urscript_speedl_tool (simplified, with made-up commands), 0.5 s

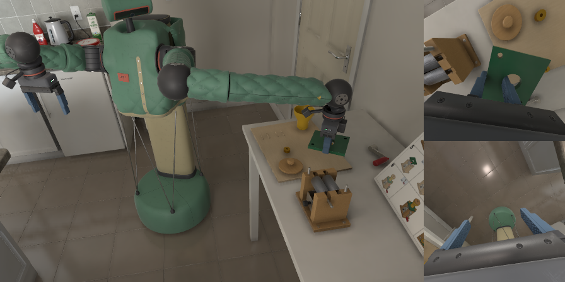R -574 463 884, 0 100 0, -97 0 25, 110. L 352 668 852, 0 100 0, 47 0 88, 34. Base. Camera 824, -5 58 81, 100 8 0

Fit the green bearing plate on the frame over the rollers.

right: speedl(in_tool([0.001, 0.000, 0.000, 0.00, 0.00, 0.00]), a=5)
right: rq_move(0)
left: speedl(in_tool([-0.020, -0.229, -0.059, -0.01, 0.00, 1.26]), a=5)
left: rq_move(208)
set_base([0.000, 0.000, 0.000])
